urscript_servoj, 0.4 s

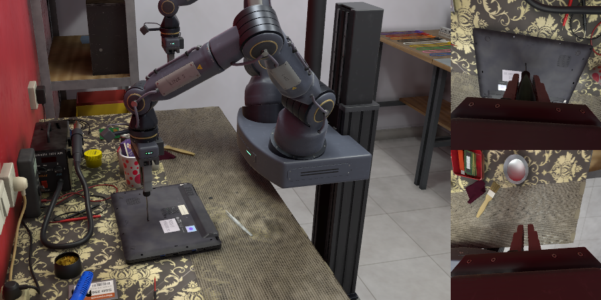R joints 0 3 -23 111 -20 59 -13, 341 -378 233, 0 0 -100, 0 -100 0, 8. L joints 24 39 28 94 -45 58 32, 499 260 128, 0 0 -100, 11 -99 0, 26. Torso joints 498. Base. Camera 588 1452 747, -22 -89 -41, -97 23 1
servoj([-0.0037, 0.0531, -0.3977, 1.9449, -0.3487, 1.0375, -0.2346]) # right
rq_move(237) # right
servoj([0.4228, 0.6859, 0.4877, 1.6408, -0.7911, 1.0202, 0.5502]) # left
rq_move(194) # left
set_torso([0.498])
set_base([0.000, 0.000, 0.0000])

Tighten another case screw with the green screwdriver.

servoj([-0.0045, 0.0526, -0.3971, 1.9436, -0.3492, 1.0398, -0.2335]) # right
rq_move(235) # right
servoj([0.5317, 0.7362, 0.6486, 1.6380, -0.9023, 1.0878, -0.2830]) # left
rq_move(255) # left
